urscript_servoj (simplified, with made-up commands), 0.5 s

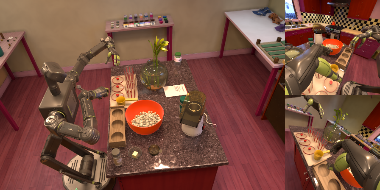R joints 100 32 -71 136 66 -65 76, 325 62 1185, 8 41 -91, 72 61 34, 40, tips 15 20 124, 24 74 125, 6 75 125, -10 40 66, -21 39 60. L joints 76 83 -46 79 146 -96 -9, 363 387 1248, -32 -66 -68, -79 58 -20, 96, tips 15 9 124, 22 -103 125, 4 -104 126, -13 -103 121, -28 -103 103. Torso joints 451. Base. Camera 671 -1177 2267, -3 75 -66, 100 -2 -7
right: servoj([1.7525, 0.5661, -1.2404, 2.3791, 1.1459, -1.1413, 1.3347])
right: rq_move(149)
right: set_thumb([0.015, 0.020, 0.124])
right: set_index([0.024, 0.074, 0.125])
right: set_middle([0.006, 0.075, 0.125])
right: set_ring([-0.010, 0.040, 0.066])
right: set_little([-0.021, 0.039, 0.060])
left: servoj([1.3330, 1.4461, -0.8051, 1.3818, 2.5542, -1.6733, -0.1656])
left: rq_move(0)
left: set_thumb([0.015, 0.009, 0.124])
left: set_index([0.022, -0.103, 0.125])
left: set_middle([0.004, -0.104, 0.126])
left: set_ring([-0.013, -0.103, 0.121])
left: set_little([-0.028, -0.103, 0.103])
set_torso([0.451])
set_base([0.000, 0.000, 0.0000])

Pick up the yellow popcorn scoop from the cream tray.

right: servoj([1.6455, 0.2294, -1.5258, 2.2747, 0.6559, -1.2748, 1.4860])
right: rq_move(144)
right: set_thumb([0.015, 0.018, 0.124])
right: set_index([0.023, 0.075, 0.125])
left: servoj([1.3338, 1.4460, -0.8041, 1.3848, 2.5541, -1.6710, -0.1627])
left: set_index([0.021, -0.103, 0.125])
left: set_middle([0.004, -0.104, 0.125])
left: set_ring([-0.013, -0.104, 0.121])
left: set_little([-0.028, -0.102, 0.104])
set_base([0.000, 0.000, 0.0001])
